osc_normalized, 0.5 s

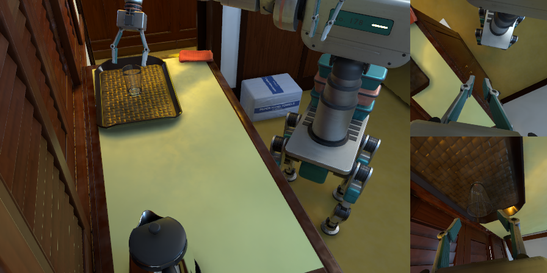R 549 -720 143, 54 19 -82, -39 92 -5, 98. L 358 -91 325, 5 -8 -100, 2 100 -8, 24. Camera 1462 105 834, -65 -36 -67, -48 88 0

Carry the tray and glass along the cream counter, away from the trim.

[-0.199, -0.220, -0.005, -0.331, -0.113, 0.411, -0.37, 0.254, -0.292, -0.294, -0.232, -0.164, -0.065, 0.67]
